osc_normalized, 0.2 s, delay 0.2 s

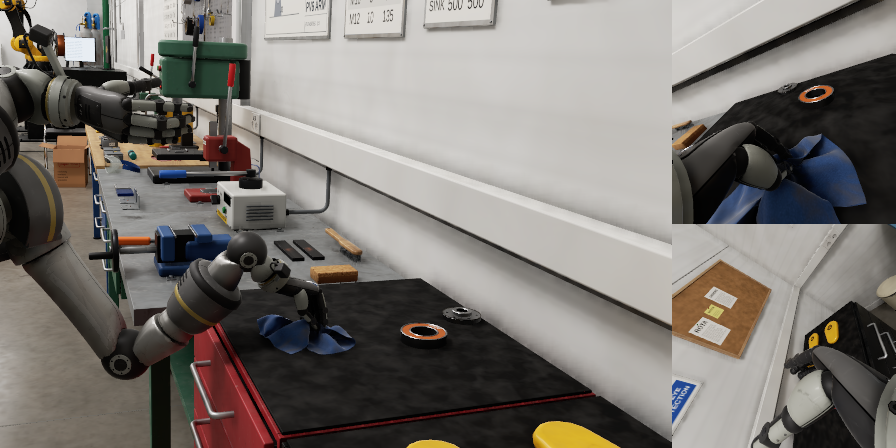R 625 58 466, 51 85 14, 84 -45 -31, 81, tips 13 -10 103, 18 89 104, 3 90 105, -11 90 102, -24 88 86. L 656 456 24, 35 -3 -94, -33 -94 -9, 0, tips 14 -43 101, 19 -51 107, 1 -44 104, -10 -39 102, -23 -42 92. Camera 1230 -726 525, -41 89 -22, 90 43 4

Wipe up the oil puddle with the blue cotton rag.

[0.000, 0.000, 0.000, 0.000, 0.000, 0.000, -1.00, 0.000, 0.000, 0.000, 0.000, 0.000, 0.000, 0.000, 0.000, 0.000, 0.000, 0.000, 0.000, 0.000, 0.000, 0.000, 0.069, -0.036, 0.268, 0.000, -0.002, -0.027, 1.00, 0.000, 0.000, 0.000, 0.000, 0.000, 0.000, 0.000, 0.000, 0.000, 0.000, 0.000, 0.000, 0.000, 0.000, 0.000]
